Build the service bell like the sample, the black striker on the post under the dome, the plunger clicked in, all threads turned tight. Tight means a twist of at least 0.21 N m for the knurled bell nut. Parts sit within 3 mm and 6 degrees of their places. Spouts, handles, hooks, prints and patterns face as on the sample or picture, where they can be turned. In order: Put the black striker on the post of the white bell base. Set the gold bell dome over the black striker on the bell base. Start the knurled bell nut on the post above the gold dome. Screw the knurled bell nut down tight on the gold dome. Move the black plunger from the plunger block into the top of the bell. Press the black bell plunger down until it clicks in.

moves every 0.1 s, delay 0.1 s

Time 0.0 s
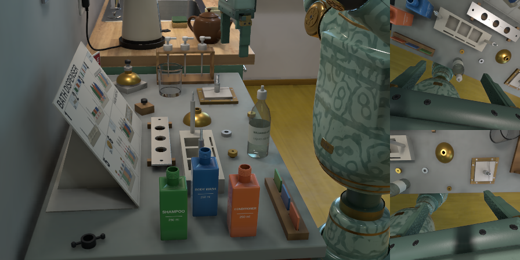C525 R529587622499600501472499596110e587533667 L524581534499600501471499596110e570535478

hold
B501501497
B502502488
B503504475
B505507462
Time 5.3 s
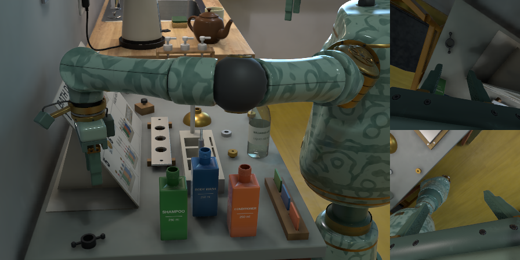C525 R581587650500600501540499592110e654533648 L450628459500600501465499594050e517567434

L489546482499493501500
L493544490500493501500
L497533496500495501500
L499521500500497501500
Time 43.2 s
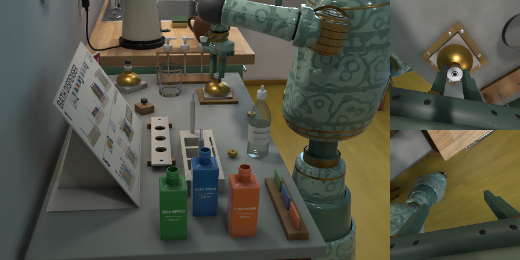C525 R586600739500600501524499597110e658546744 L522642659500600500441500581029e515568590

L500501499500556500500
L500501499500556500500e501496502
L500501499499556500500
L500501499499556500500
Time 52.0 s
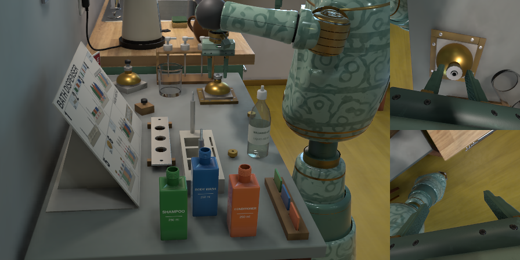C525 R586600739500600501524499597110e658546744 L522643659500600500401500488042e514573589

L500499500500444500500e499512499
L501500499500444500500
L501500499500444500500
L501500500500444500500
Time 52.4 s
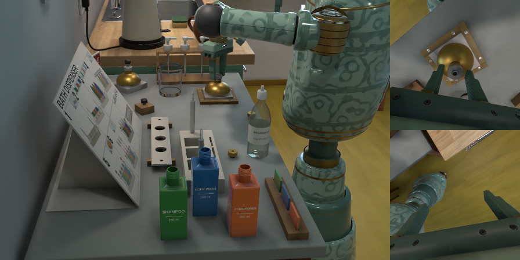C525 R586600739500600501524499597110e658546744 L522643659500600501442501418042e513578588

L500499500500444500500
L500500500499444500500
L501500500499444500500
L501499500500443501500e501517501
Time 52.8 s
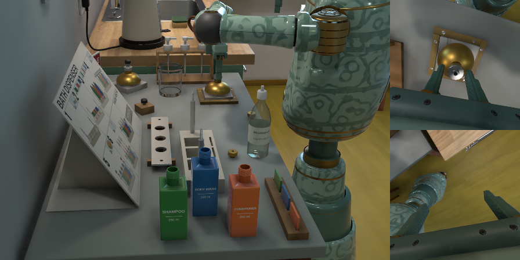C525 R586600739500600501524499597110e658546744 L522643659500600501521501402042e513583587

L500500500500444500500
L500500500500444500500
L500500500500444500500
L501499500500451500460
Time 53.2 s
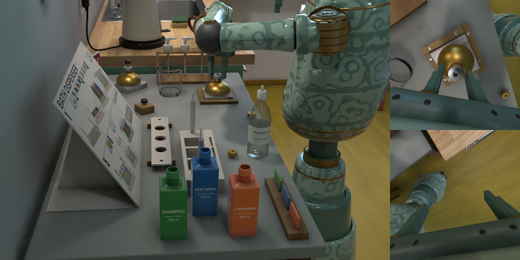C525 R586600739500600501524499597110e658546744 L522643659500600500587500450042e513590587

L501500499500490500460
L500500499500532500469
L500500499500552500500
L500500500500557500500
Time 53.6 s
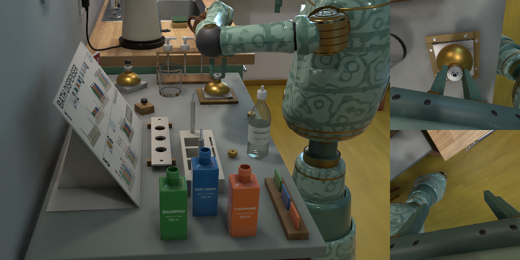C525 R586600739500600501524499597110e658546744 L522643659500600501594500466029e514591587

L500500500500557500500
L500500500500557500500
L500501500500556500500
L500501499500556500500
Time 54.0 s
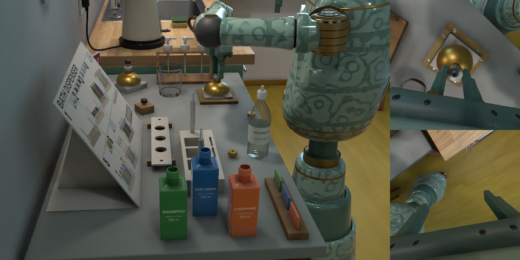C525 R586600739500600501524499597110e658546744 L522643659500600500538500408029e513584587

L500501499500556500500
L500501500500556500500
L500501500500556500500
L500501500500556500500
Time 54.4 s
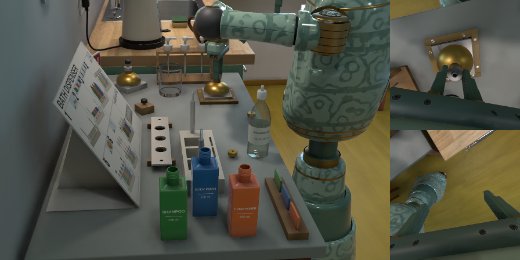C525 R586600739500600501524499597110e658546744 L522643659500600500457500410029e513578588

L500501500500557500500e501493502
L500501500500557500500
L500501500500556500500
L500501500500556500500
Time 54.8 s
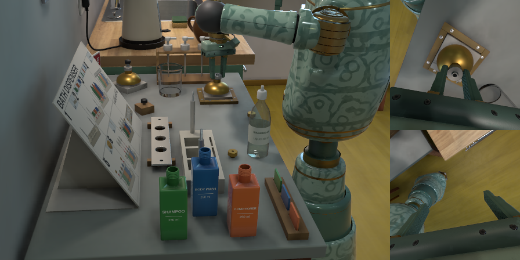C525 R586600739500600501524499597110e658546744 L522643659500600500404500471029e514574589

L500501500500556500500
L501501500500557499500
L501501500500556499500
L501501499500556499500
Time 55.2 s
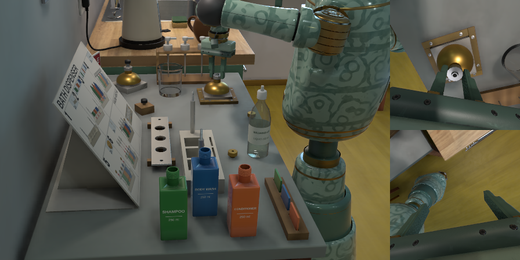C525 R586600739500600501524499597110e658546744 L522643659500600500414500551029e514570590

L501501499500557499500
L501501499500556499500
L501501499500556500500
L500501499500557500500
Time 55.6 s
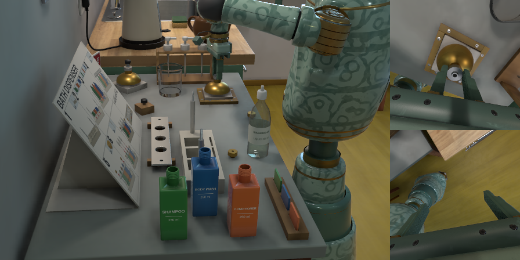C525 R586600739500600501524499597110e658546744 L522643659500600500480500598029e515567590

L500501499499556500500
L500501499500556500500e501499502
L500501499500557500500
L500501499500553500500
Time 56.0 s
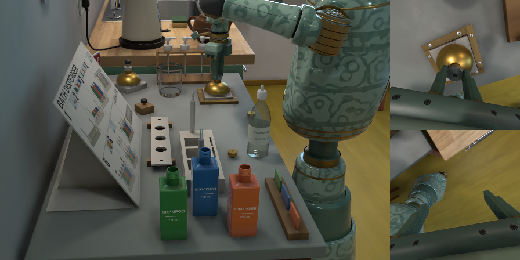C525 R586600739500600501524499597110e658546744 L522643659500600500559500581029e516565591

L500501499500532500500
L500501499500512500500
hold
hold
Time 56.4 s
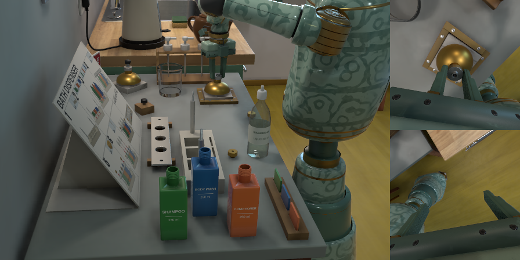C525 R586600739500600501524499597110e658546744 L522643659500600500591500542029e516564592

L500501499500478500512
L500501499500456500500
L500500499500447500500
L500499500500447500500
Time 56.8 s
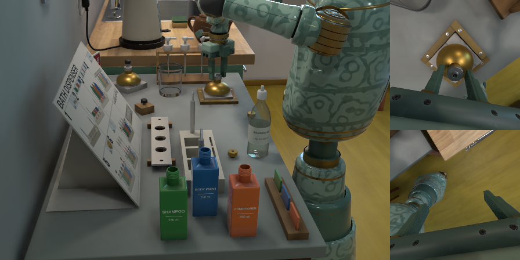C525 R586600739500600501524499597110e658546744 L522644659500600500574500567041e516564591

L501499500500447500500
L500499500500446500500
L500500500500447500500
L500500500500447500500
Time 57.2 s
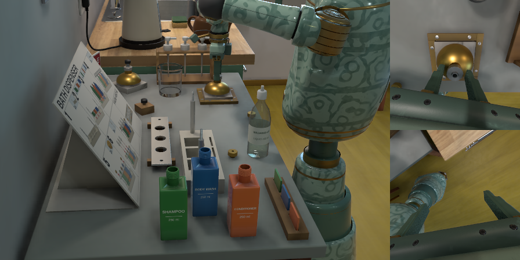C525 R586600739500600501524499597110e658546744 L522643659500600500504500600041e515566591

L501500500500447500500e498508498
L500499500500447500500
L500500500500448500500
L500500500500447501500
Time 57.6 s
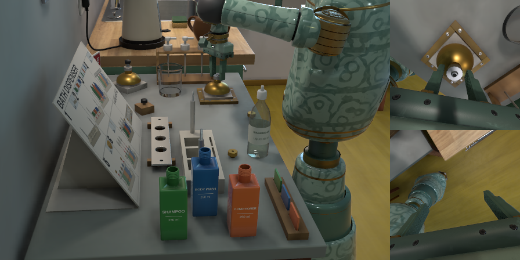C525 R586600739500600501524499597110e658546744 L522644659501600500433500574041e514569590

L501500500500447501500
L501499499500447500500
L500499500500448500500e498512497
L500500500500447500500
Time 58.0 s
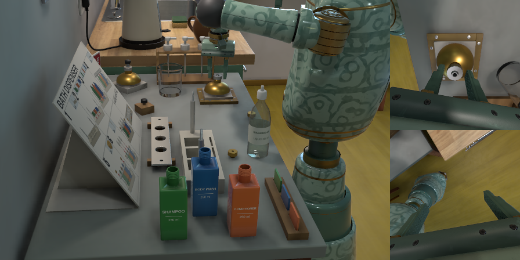C525 R586600739500600501524499597110e658546744 L522643659500600501400500505041e514572589

L501500500500447500500
L501500500500448500500
L500500500500448500500
L500500499500447500500
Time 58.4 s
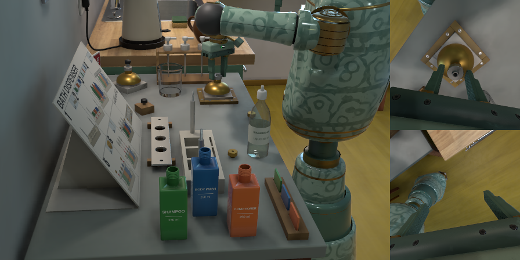C525 R586600739500600501524499597110e658546744 L522644659500600501426500433041e513577588

L500500499500447500500
L500499500500447500500
L501499500499448500500
L501500500499447500500
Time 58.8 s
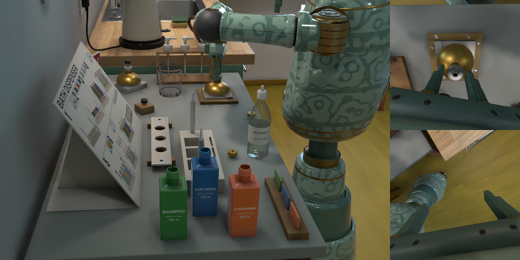C525 R586600739500600501524499597110e658546744 L522644659500600501494501400041e513581587

L501500500500447500500
L500499500500447501500
L500500500500448500500
L501500500500454500460
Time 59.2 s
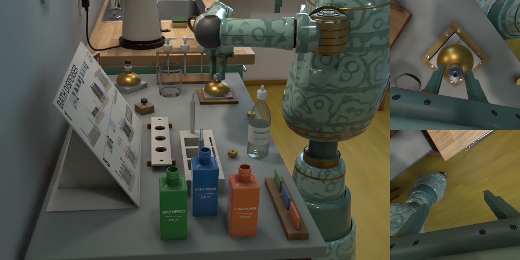C525 R586600739500600501524499597110e658546744 L522643659499600500567501425041e513586587

L500500500500491500500
L500500500500531500500
L500500500500551500500e499490500
L500500499500554500500
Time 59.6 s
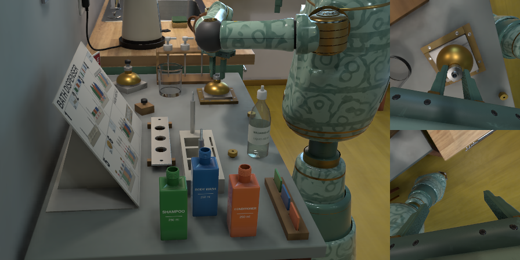C525 R586600739500600501524499597110e658546744 L522643659500600500577501437029e513587587

L500500499500554500500
L500500499500554500500
L500500500500554500500
L500500500500554500500
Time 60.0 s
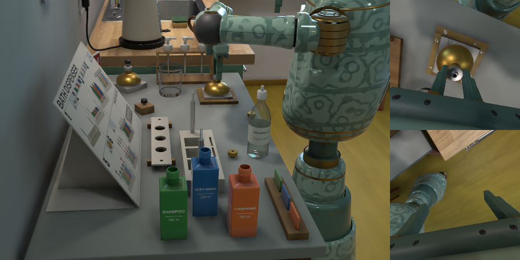C525 R586600739500600501524499597110e658546744 L522643659500600501509501400029e513582587

L500501500500554500500
L500501500500555500500
L500501499500554500500
L500501499500554500500
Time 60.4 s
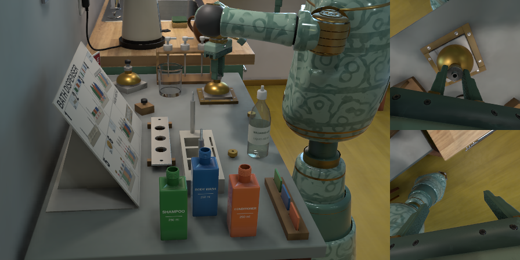C525 R586600739500600501524499597110e658546744 L522643659500600500434500424029e513577588

L500501500500554500500
L500501500501554500500
L500501500501554500500
L501501500500554500500
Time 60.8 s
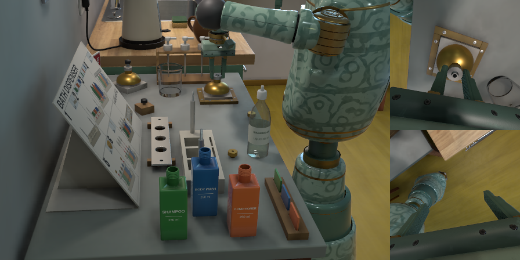C525 R586600739500600501524499597110e658546744 L522644659500600500400500494029e514572589

L501501499500554500500
L501501499500554500500e501497502
L500501500500554500500
L501501500500555499500
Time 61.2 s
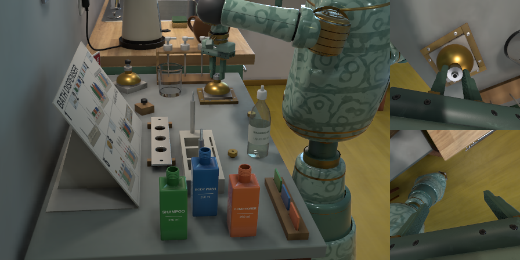C525 R586600739500600501524499597110e658546744 L522644659500600500426499567028e514569590

L501501500500557500500
L500500499500557500500
L500500499499556500500
L501500499499556500500
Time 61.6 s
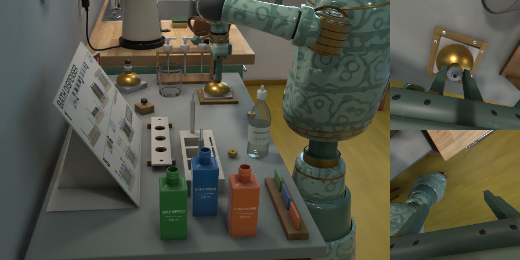C525 R586600739500600501524499597110e658546744 L522644659500600501496499600030e515567591

L501500499500556500500
L500500499500552500500
L500500499499534500500
L500500499499514500500
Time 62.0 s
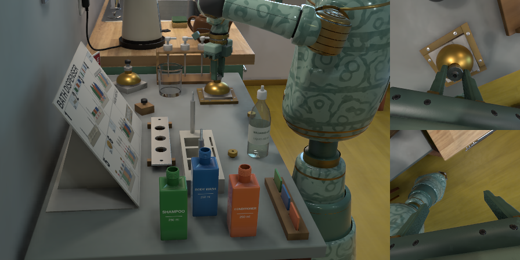C525 R586600739500600501524499597110e658546744 L522644659500600501567500574030e516564591

hold
hold
L500500499500515500500
L500500499500528500500
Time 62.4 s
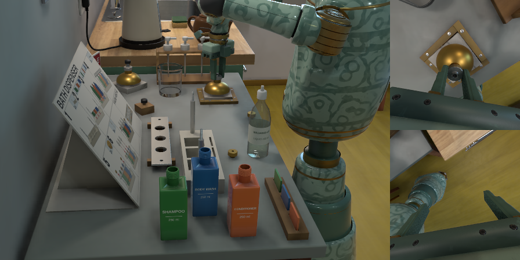C525 R586600739500600501524499597110e658546744 L522644659500600500575500566028e516564592

L500500499500524500500
hold
hold
hold
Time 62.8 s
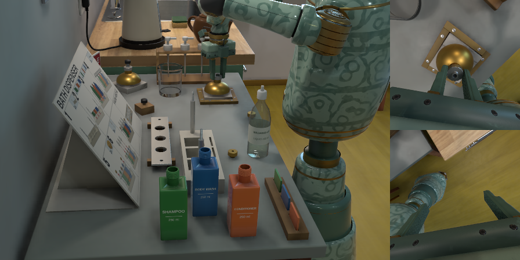C525 R586600739500600501524499597110e658546744 L522644659500600500590500544029e516564592

L500500499500503500521
hold
L500499499
hold
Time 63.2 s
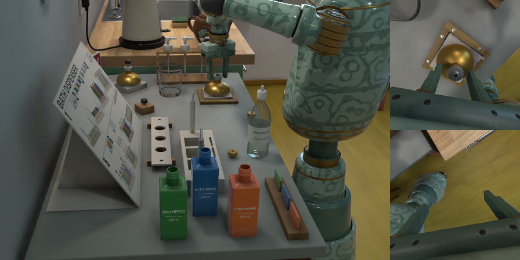C525 R586600739500600501524499597110e658546744 L522644659500600500591500543050e516564592

L500496500
L500489500
L496482498500496500500
L490478494500491500500
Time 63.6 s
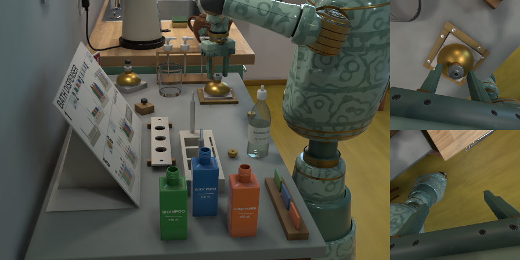C525 R586600739500600501524499597110e658546744 L522642659500600500591500542050e516562591

L481481489499486500500
L473488484500483500500
L468496482500482500500
L467500481500481500500
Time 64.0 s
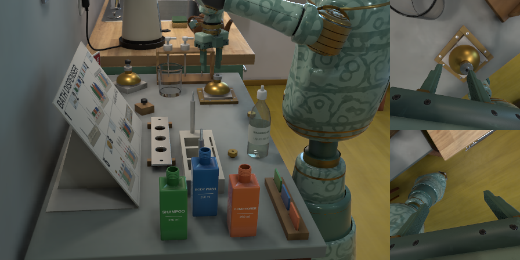C525 R586600739500600501524499597110e658546744 L514634655500600500581500558050e516558586

L467503481500481500500
L468504482500481500500
L468505482499481501500
L467505481499481501500
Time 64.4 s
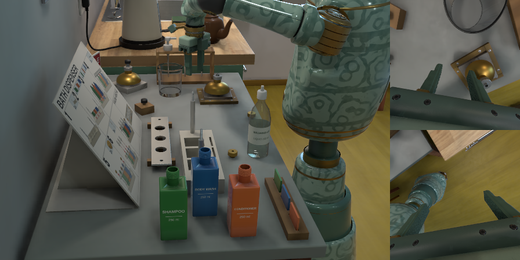C525 R586600739500600501524499597110e658546744 L500635647500600501562499578050e514560579

L468505482500482500500
L468506482500482500500
L468506482500482501500
L467505482500481501500
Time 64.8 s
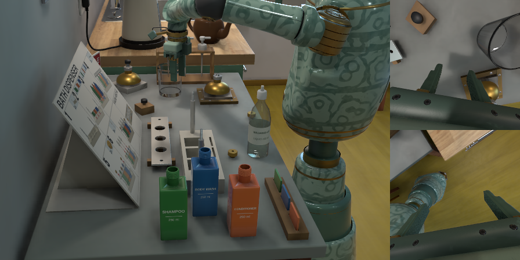C525 R586600739500600501524499597110e658546744 L486638639501600500538500592050e513563576

L467505482500481501500
L467506481500481501500
L469505482500482501500
L470505483500483500500
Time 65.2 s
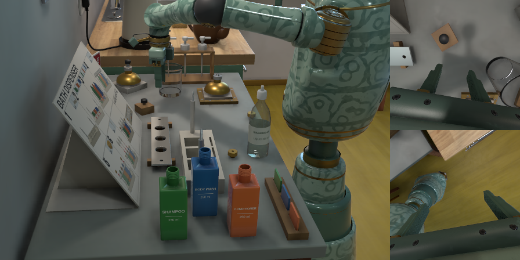C525 R586600739500600501524499597110e658546744 L472640631500600500511500599050e512567574

L475504487500486500500
L483503491500490501500
L491501495500495501500
hold
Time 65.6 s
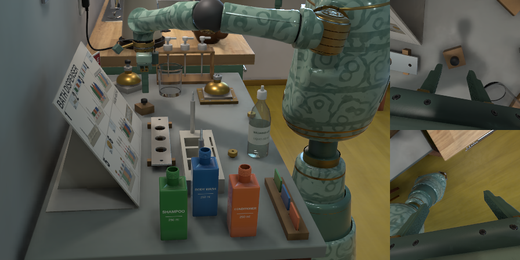C525 R586600739500600501524499597110e658546744 L461642626500600500489500599050e512572577

hold
L500499500
hold
L500503500
L500510500
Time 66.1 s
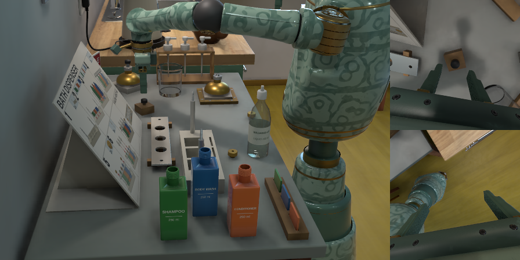C525 R586600739500600501524499597110e658546744 L460642625500600500488500599050e512572577

L500517500
L501522500
L501522500
L500515500
